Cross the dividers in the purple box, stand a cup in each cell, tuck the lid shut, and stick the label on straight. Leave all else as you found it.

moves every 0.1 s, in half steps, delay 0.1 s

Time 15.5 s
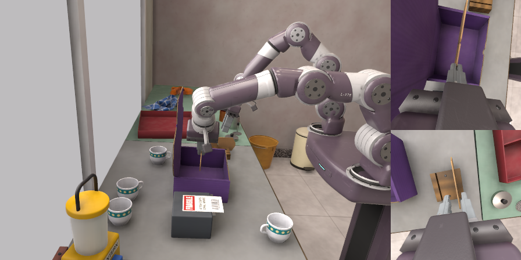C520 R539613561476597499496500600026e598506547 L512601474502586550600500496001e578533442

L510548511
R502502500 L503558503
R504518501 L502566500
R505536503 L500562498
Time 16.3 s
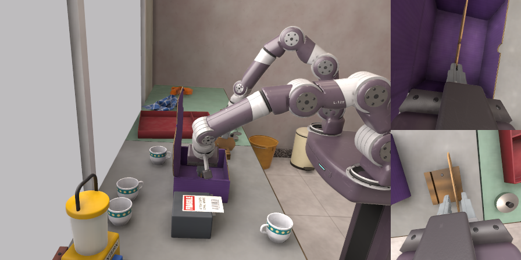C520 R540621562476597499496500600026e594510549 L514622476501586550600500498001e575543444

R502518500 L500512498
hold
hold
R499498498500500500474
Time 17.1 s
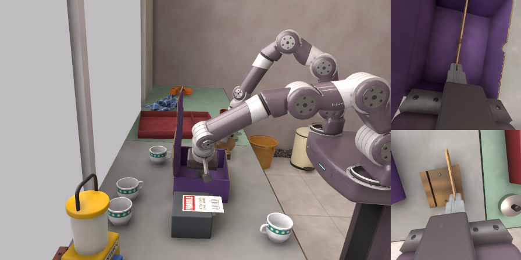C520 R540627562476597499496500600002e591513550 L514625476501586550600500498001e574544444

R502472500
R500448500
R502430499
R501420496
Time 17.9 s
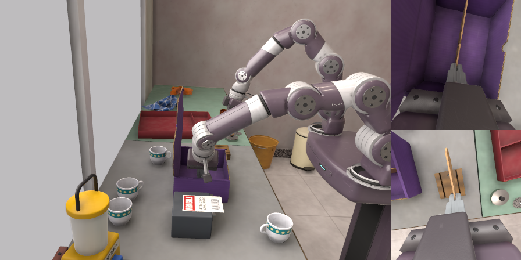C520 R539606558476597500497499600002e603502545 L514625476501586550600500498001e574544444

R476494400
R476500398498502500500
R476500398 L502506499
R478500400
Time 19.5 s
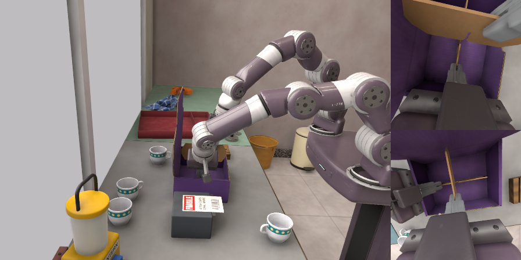C520 R521606490476597500502500600002e589513514 L514625476501586551600500498001e574544444

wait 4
R500500500
hold
hold
hold
R499510506502502500500
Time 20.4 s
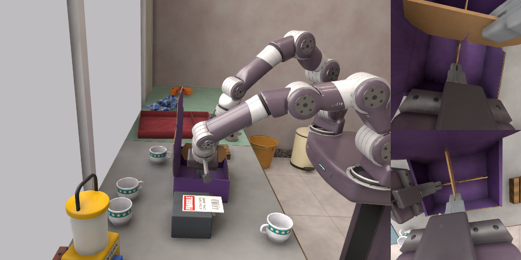C520 R521606490476597500502500600002e589513514 L514625476501586550600500498001e574544444

R498522510
R498528508
R501530504
R502532500
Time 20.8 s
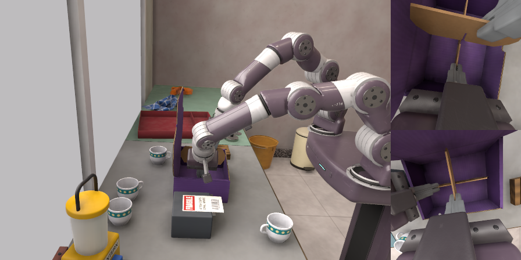C520 R521610492476597501503499600002e588515513 L514625476501586550600500498001e574544444

R502532500
R500528500
R502526500
R502524500
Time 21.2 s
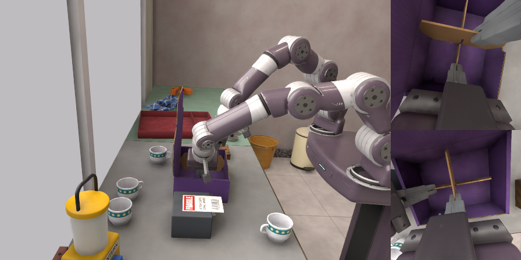C520 R521617492475597501503499600002e585518512 L514625476501586550600500498001e574544444

R502520500500500500514
R500510500
R500502500
hold
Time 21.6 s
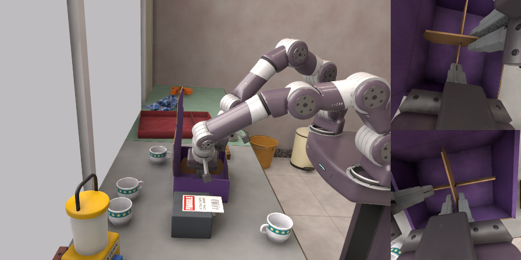C520 R521621492475597501503499600016e584520512 L514625476501586550600500498001e574544444

R500496500
R496484499500500498500
R490472500499500494500
R475472500500500490500
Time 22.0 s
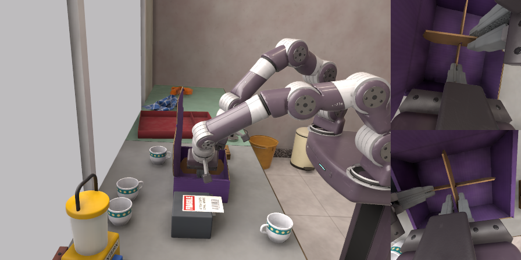C520 R521620492476597501503499600016e584520512 L514625476501586550600500498001e574544444

R465478500499500487500
R463480500499500487500
R469482501499500487500
R482490500
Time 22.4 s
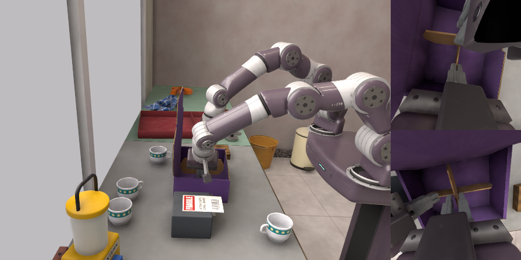C520 R513615492486599501503500600016e579523513 L514625476501586550600500498001e574544444

hold
hold
R502498500500500500484
hold
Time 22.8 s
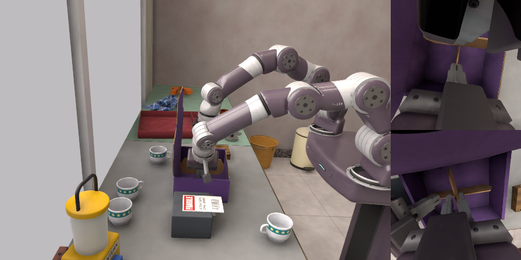C520 R511614492488599501503500600016e577526513 L514625476501586550600500498001e574544444

hold
hold
R500500500
R500514500
R500528500
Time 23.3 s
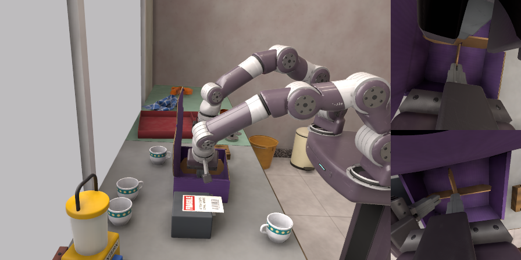C520 R511614492488599501503500600000e577526513 L514625476501586550600500498001e574544444

R502534500
R502534500
R502534500
R502532500
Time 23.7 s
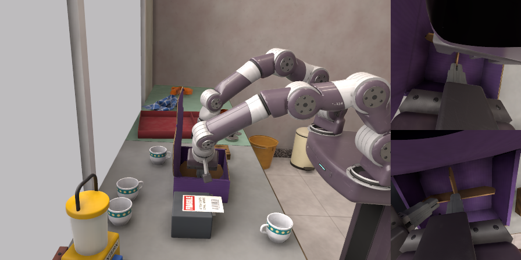C520 R511620492488599501503500600000e575529512 L514625476501587550600500498001e574544444

R502522500
hold
hold
R502488500 L502506500500498500516
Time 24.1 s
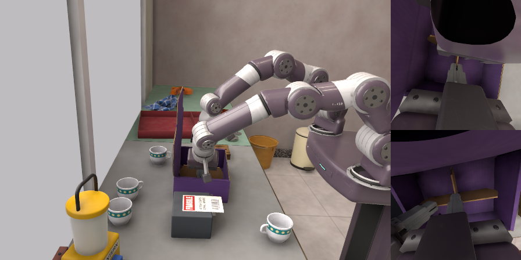C520 R511623492488599500503500600000e574530512 L514625476501587550600500497001e574544444

R503462503500500500510 L500504498500498500519
R505434513499496504507 L500480490
R515426532499492506514 L505454481500500500504
R523434561498486510500 L506442475500498500500
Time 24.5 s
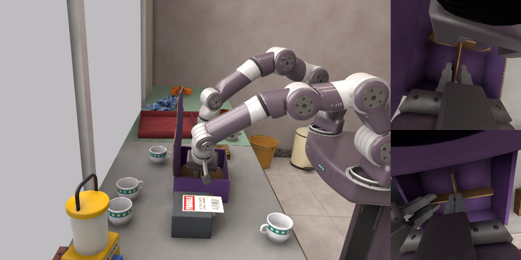C520 R511616493487599500502500600004e577526513 L513625475501586550600500498020e575543443

R528448582497480514518 L507442469500496500500
R529454595497478514500e529462533 L523452456498486500500e536466480
R531456596497478514510e550448557 L542466444497472497503e556460478
R533454596496476516500e555448556 L557482433497460495500e571456477
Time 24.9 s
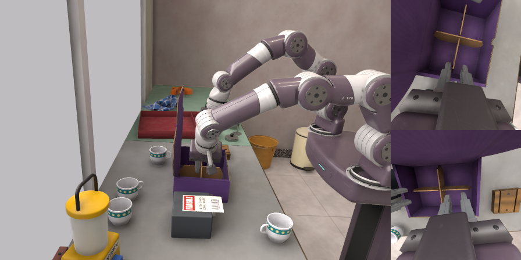C520 R516604509479598496488502599024e587512524 L516614468498587550600500503024e580536440

R533452598498476518510 L568496428497454495500e577456479
R531458596498478516500 L572506426495452495500
R531456597499478514510e529486527 L572508426495452497500e573456486
R531456596499478514500e548480542 L572508428495452495500e562450488
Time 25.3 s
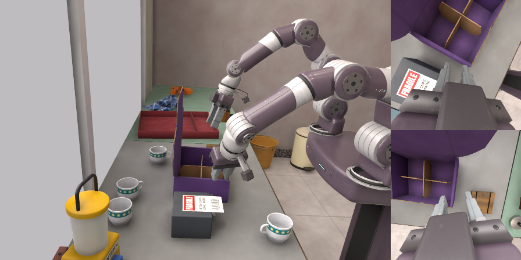C520 R523595529468594488471503596044e600502536 L529612452485588545594498535027e597526435

R530458591498478516506e545484537 L572508426493450494503e554448490
R527464578499480512500e532488530 L573506425493450494500
R520470562498484510500 L575506423495452495500
R512482538 L575508423495452495500
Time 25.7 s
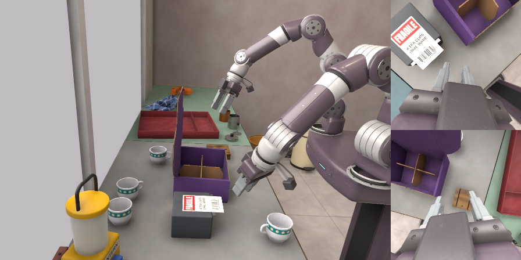C520 R529586548461590480455501590060e609498543 L544613437472590534575498566030e610516433

L573508423495450495503
L573506423493450494500
R500500498502500500500 L572506426493452494500
L564506437495458495500
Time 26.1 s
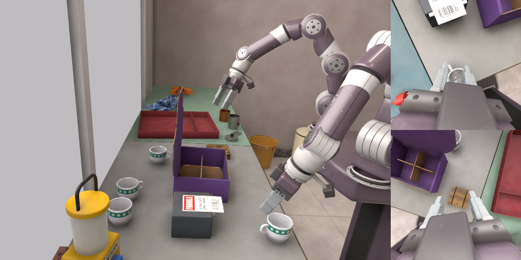C520 R531584553460589478452500588060e611498545 L560614420465591520546498589033e618508431

R502498500e500502500 L551506448497468495500e507482487
Re500504500 L529504472497482497500e500488490
L511502490
hold
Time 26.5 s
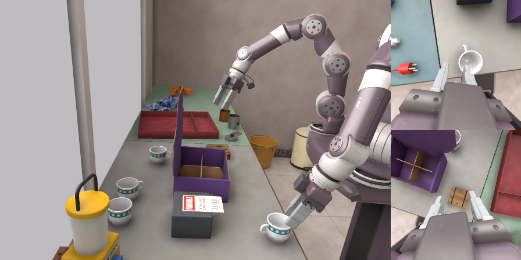C520 R531584553460589478452500588060e611498545 L570615410463592510524500597033e621504429

hold
L487516511
L477532521e469520491
L474544525e460526487
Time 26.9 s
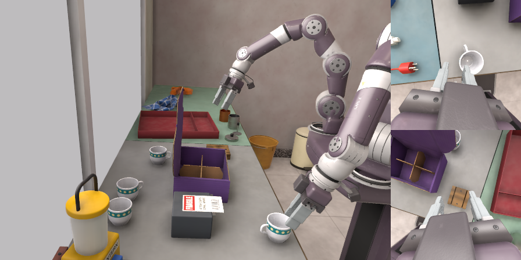C520 R531584553460589478452500588060e611498545 L570616410463593509524500597033e619505429

Re500498502 L477548521e462530487
L487546513e470534489
L497540505
L502524500
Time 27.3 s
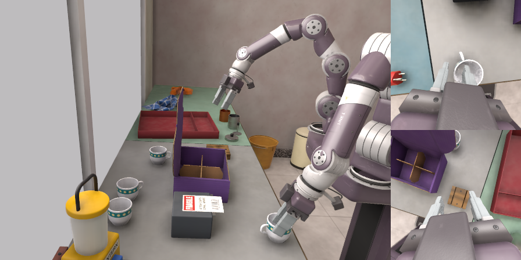C520 R530584553460589479452500588060e611498545 L564627415464593509524500597033e611511426

hold
hold
L502500500500500500466
hold
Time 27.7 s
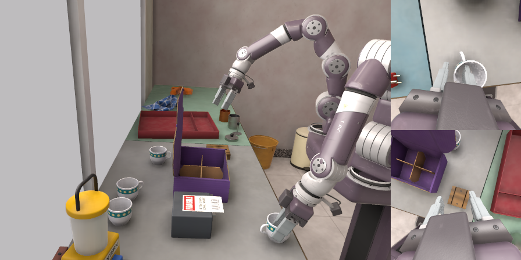C520 R531584553460589478452500588060e611499545 L564630415464593509524500597033e611514426

L500498500
hold
hold
hold
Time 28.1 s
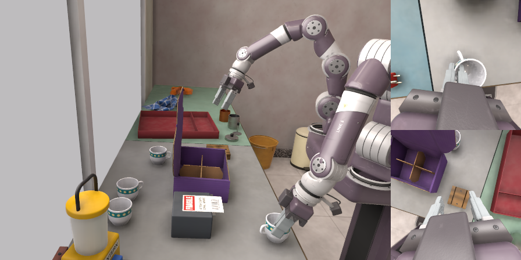C520 R531584553460589478452500588060e611499545 L564630415464593509524500597009e610513425

L502474500
Re500502500 L500444500e505448503
L498418501500500502500
L490404506501498504500
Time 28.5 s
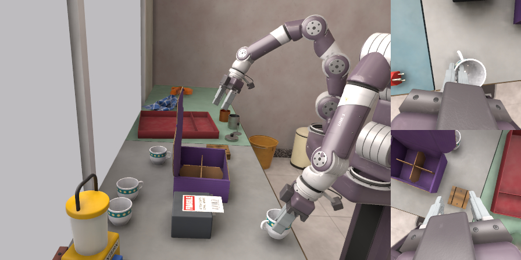C520 R530584553460589478452500588060e611499545 L564626415464593509524500597009e611508426

L465410517497494512500
L438426529494490519500
Re498494501 L421440541493488523500
L417452548494486525500
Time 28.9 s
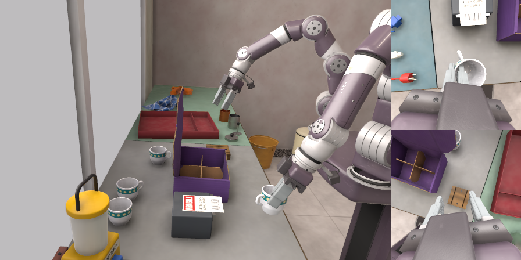C520 R531584553460589479452500588060e611499545 L557606418456590504519505598009e617497433

L417462557497482524500
L421468566498480518500
L431476574500480510500
L438484582503480505500
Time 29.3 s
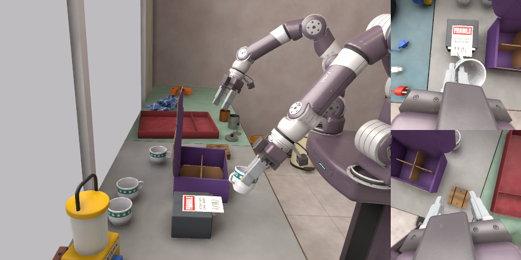C520 R531584553460589479452500588060e611498545 L539599430444582493505511599009e618500439

L448494591507482497500
L459504595510484492500
L473512600511486486500
L483520601512490482500
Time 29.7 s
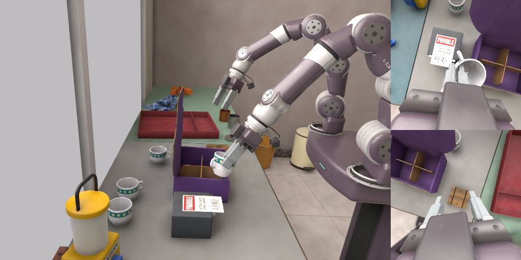C520 R530584553460589479452500588060e611498545 L528598448446584488490509599009e606500446

L493528599515494479500
L499536592515496479500
L501544558509498486500
L501548523506500493500
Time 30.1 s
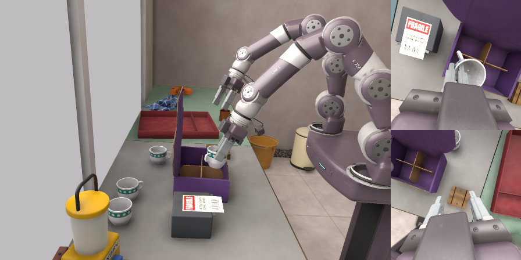C520 R531584553460589479452500588060e611498545 L525603467459591492485502599009e595503456

L501532504
L502510499
hold
hold
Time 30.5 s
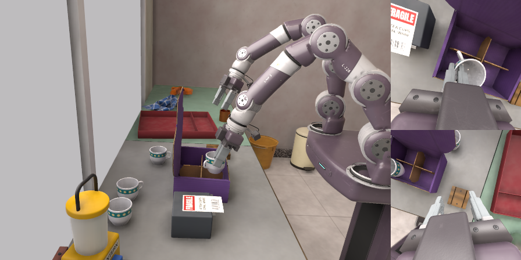C520 R530584553460589478452500588060e611498545 L525611472463593495485500599009e591506458

L504506499500490500500
L507514497500478498500
L507520497503470497500
L509524498503466495500
